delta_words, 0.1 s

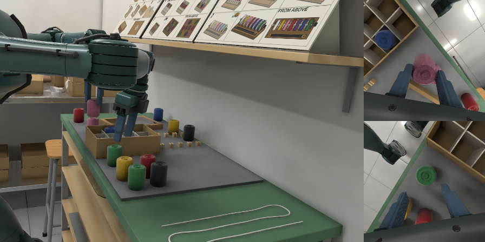R -141 261 916, -18 98 3, 29 2 96, 58. L -290 220 1176, -1 100 1, -89 -2 46, 42. Base. Camera 369, 2 22 97, 100 -9 0

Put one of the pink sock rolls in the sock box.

R right 18 down 2 near 46 tipaway 2 ccw 7 tipleft 3 open 1 L right 15 down 2 near 47 tipnear 1 cw 3 close 10 B500500500
